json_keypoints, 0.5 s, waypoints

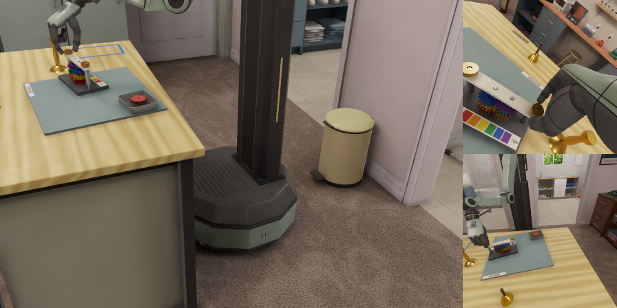R 613 -207 866, -1 7 -100, 98 19 0, 18, tips 20 30 148, 20 82 150, 8 52 90, -13 49 80. Base. Camera 823 1520 1418, -40 -75 -52, -89 45 2
{"arm": {"points": [614.4, -215.6, 985.7, 594.2, -210.6, 866.0, 631.5, -203.5, 866.0], "thumb": [19.9, 30.2, 148.4], "index": [20.4, 82.1, 149.6], "middle": [8.4, 52.3, 89.7], "ring": [-13.4, 48.5, 79.9]}, "base": [0.0, 0.0, 0.000]}

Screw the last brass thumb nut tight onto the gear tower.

{"arm": {"points": [614.5, -215.7, 985.7, 603.1, -209.1, 866.0, 622.8, -205.4, 866.0], "thumb": [20.3, 41.2, 146.5], "index": [21.5, 70.6, 147.9], "middle": [8.4, 52.3, 86.6], "ring": [-13.3, 48.5, 76.9]}, "base": [0.1, 0.0, 0.000]}
